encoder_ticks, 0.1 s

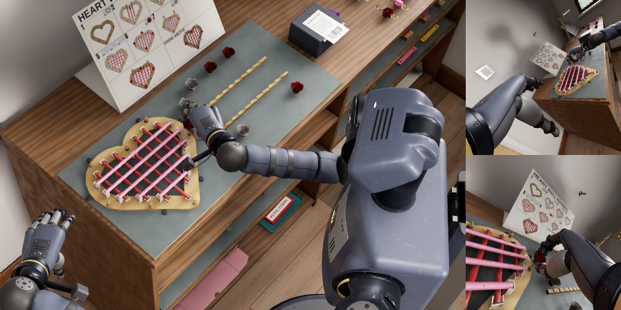R joints -6 16 -6 113 -49 -75 68, 479 -410 66, 32 -46 -83, 47 -69 55, 22, tips 16 28 124, 23 66 125, 7 65 125, -10 42 56, -22 42 51. L joints 71 18 -46 45 108 -82 -70, 660 70 247, -2 -40 -91, -5 91 -40, 96, tips 15 12 123, 21 -106 124, 4 -106 125, -13 -107 122, -28 -104 102. Torso joints 708. Camera 296 711 1621, 3 -56 -83, -99 -14 5
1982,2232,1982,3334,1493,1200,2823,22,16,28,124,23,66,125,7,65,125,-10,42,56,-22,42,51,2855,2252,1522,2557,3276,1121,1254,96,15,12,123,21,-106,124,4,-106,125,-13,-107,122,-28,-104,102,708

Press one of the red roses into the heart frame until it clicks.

1976,2231,1983,3321,1488,1211,2837,8,16,40,121,23,61,123,6,59,123,-11,43,56,-22,42,51,2855,2252,1522,2557,3276,1121,1255,96,15,12,123,21,-106,124,4,-106,125,-13,-107,122,-28,-104,102,708
